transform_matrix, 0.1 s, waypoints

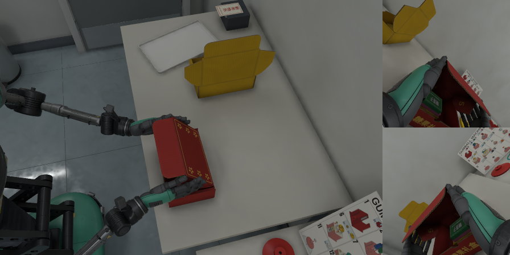R 594 -19 930, 41 91 0, 91 -41 2, 31, tips 56 104 75, 27 143 97, 5 156 100, -18 146 95, -40 122 86. L 593 74 932, 49 -87 1, -87 -49 -3, 30, tips 58 -103 74, 27 -143 97, 4 -153 102, -17 -146 95, -40 -122 86. Base. Camera 577 -465 1842, 10 53 -84, 98 -18 0
right matrix: -0.017 0.913 0.409 0.594 0.007 -0.409 0.913 -0.019 1.000 0.018 0.001 0.930; gripper: 0.031; thumb: 0.056 0.104 0.075; index: 0.027 0.143 0.097; middle: 0.005 0.156 0.100; ring: -0.018 0.146 0.095; little: -0.040 0.122 0.086
left matrix: -0.034 -0.872 0.488 0.593 -0.004 -0.488 -0.873 0.074 0.999 -0.032 0.013 0.932; gripper: 0.030; thumb: 0.058 -0.103 0.074; index: 0.027 -0.143 0.097; middle: 0.004 -0.153 0.102; ring: -0.017 -0.146 0.095; little: -0.040 -0.122 0.086
base: 0.000 0.000 0.000

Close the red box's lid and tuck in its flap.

right matrix: -0.006 0.961 0.277 0.587 0.108 -0.275 0.955 -0.022 0.994 0.035 -0.102 0.923; gripper: 0.028; thumb: 0.055 0.104 0.074; index: 0.026 0.143 0.097; middle: 0.003 0.152 0.103; ring: -0.019 0.140 0.102; little: -0.040 0.123 0.086
left matrix: -0.007 -0.930 0.368 0.584 -0.105 -0.366 -0.925 0.075 0.994 -0.046 -0.095 0.923; gripper: 0.029; thumb: 0.053 -0.105 0.074; index: 0.027 -0.144 0.096; ring: -0.021 -0.137 0.105; little: -0.040 -0.121 0.086
